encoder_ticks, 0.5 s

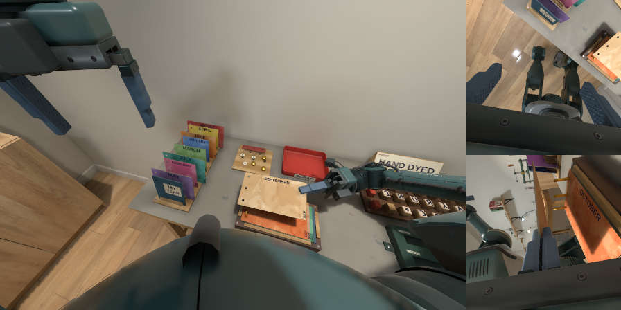R joints 60 83 -101 102 -6 66 -44, 314 -249 125, -1 99 -14, 10 -14 -98, 1. L joints 139 42 -100 114 -47 97 -109, 321 145 400, 0 0 -100, 0 -100 0, 110. Torso joints 399. Base. Head -8 47. Camera 109 -11 528, 68 -10 -73, -14 -99 0
2734,2995,902,3214,1983,2801,1545,1,3631,2523,910,3341,1508,3152,812,110,399,0,0,2048,1956,2578

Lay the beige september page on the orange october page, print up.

2684,2983,873,3175,2022,2850,1543,0,3631,2523,910,3341,1508,3152,812,110,399,0,0,2048,1956,2578
